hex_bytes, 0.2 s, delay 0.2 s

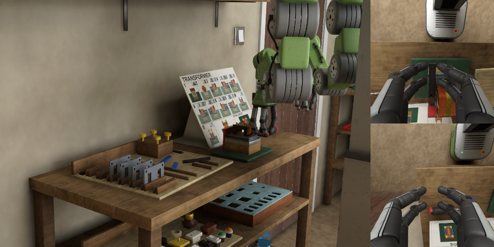R 501 401 2104, 0 100 0, -60 0 -80, 22, tips 18 -19 146, 18 19 147, -18 19 147, -18 -19 146. L 295 443 1851, 1 100 -5, -61 -3 -79, 19, tips 18 17 147, 18 -18 147, -18 -18 147, -18 18 147. Base. Camera 536, 0 22 97, 100 -2 0

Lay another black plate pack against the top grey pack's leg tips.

800800800800800800D3480080080080080080080080080080080080090480B81D82F7BD7E4D85800800800800800800800800800800800800800800800
